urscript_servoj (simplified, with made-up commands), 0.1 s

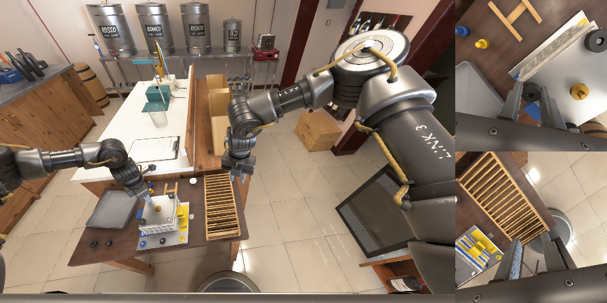R joints 109 2 -118 105 -59 12 26, 464 -37 1122, 0 0 -100, -26 -97 0, 30. L joints 80 51 -106 103 -68 -11 95, 461 366 974, 0 0 -100, -72 -70 0, 25. Torso joints 919. Base. Head 0 46. Camera 130 0 1616, 70 0 -72, 0 -100 0
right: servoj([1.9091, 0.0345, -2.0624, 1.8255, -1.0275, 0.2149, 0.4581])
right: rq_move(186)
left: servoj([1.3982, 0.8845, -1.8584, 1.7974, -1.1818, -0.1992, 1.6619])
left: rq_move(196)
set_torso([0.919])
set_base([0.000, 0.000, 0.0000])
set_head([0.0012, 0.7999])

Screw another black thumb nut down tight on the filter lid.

right: servoj([1.9104, 0.0340, -2.0619, 1.8230, -1.0281, 0.2182, 0.4565])
left: servoj([1.4428, 0.8754, -1.9340, 1.8005, -1.1362, -0.1812, 1.1414])
left: rq_move(255)
set_torso([0.918])
set_base([0.000, 0.000, 0.0002])
set_head([-0.0003, 0.7999])
